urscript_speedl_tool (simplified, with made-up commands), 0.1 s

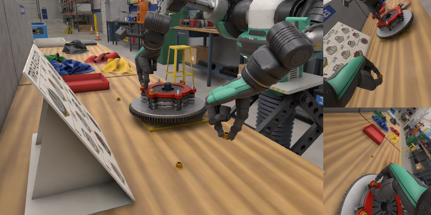R -61 224 903, 1 100 -1, -36 1 93, 12, tips 15 28 124, 15 66 126, 6 44 74, -10 40 66, -22 39 60. L 135 246 546, 0 100 1, 80 1 -60, 1, tips 16 -35 124, 17 -58 125, 7 -45 63, -10 -43 56, -22 -42 51. Base. Camera 342, 0 32 95, 100 1 0

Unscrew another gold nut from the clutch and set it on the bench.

right: speedl(in_tool([0.000, 0.000, 0.000, 0.00, 0.00, 0.00]), a=5)
right: rq_move(221)
right: set_thumb([0.000, 0.000, 0.000])
right: set_index([0.000, 0.000, 0.000])
right: set_middle([0.000, 0.000, 0.000])
right: set_ring([0.000, 0.000, 0.000])
right: set_little([0.000, 0.000, 0.000])
left: speedl(in_tool([0.008, 0.008, 0.122, 0.00, 0.00, 0.00]), a=5)
left: rq_move(255)
left: set_thumb([0.000, 0.000, 0.000])
left: set_index([0.000, 0.000, 0.000])
left: set_middle([0.000, 0.000, 0.000])
left: set_ring([0.000, 0.000, 0.000])
left: set_little([0.000, 0.000, 0.000])
set_base([0.000, 0.000, 0.00])
